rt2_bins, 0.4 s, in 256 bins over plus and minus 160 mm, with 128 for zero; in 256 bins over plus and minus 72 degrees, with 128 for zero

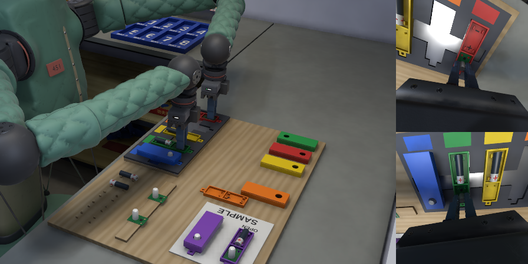R 625 -173 867, 0 0 -100, -3 100 0, 13. L 651 24 866, 0 0 -100, -4 100 0, 13. Camera 1012 -1268 1579, -26 83 -50, 95 32 4

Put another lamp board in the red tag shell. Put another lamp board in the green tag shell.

0 128 128 127 128 128 128 202 128 128 128 128 128 128 202
